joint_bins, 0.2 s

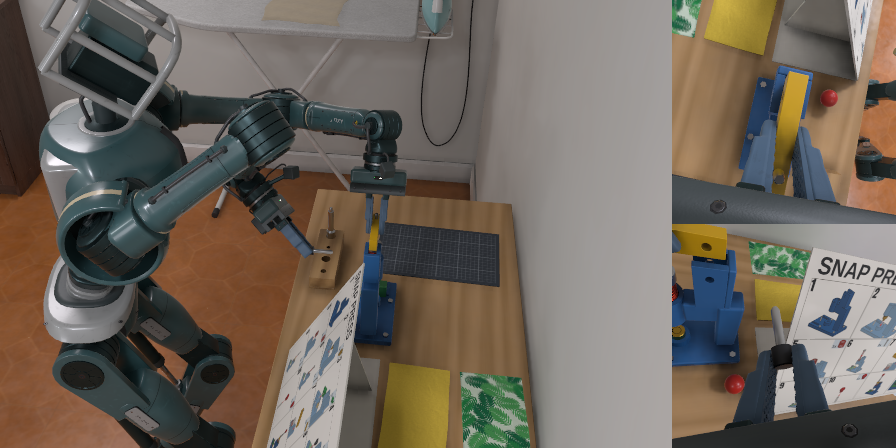R joints 126 -1 -121 125 -95 94 -61, 379 -97 247, 60 -52 -62, -21 -84 50, 15. L joints 79 9 -65 67 -90 90 -49, 526 -41 245, -10 -41 -90, -97 25 0, 15. Torso joints 388. Base. Camera 297 -1214 1173, 10 79 -61, 99 -12 1

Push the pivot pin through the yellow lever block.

128 128 128 128 128 128 128 0 126 128 127 128 127 127 127 0 128 128 128 128
